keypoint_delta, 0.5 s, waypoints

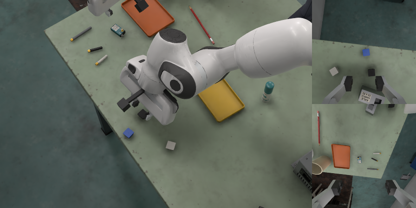R -156 1189 917, 0 100 -2, -72 -1 -69, 80. L -105 1337 650, -34 90 -29, -65 -1 76, 42. Camera 1452, -4 89 45, 100 5 0

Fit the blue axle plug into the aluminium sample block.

R500500500500500500500500500 L481545512491490467504489479
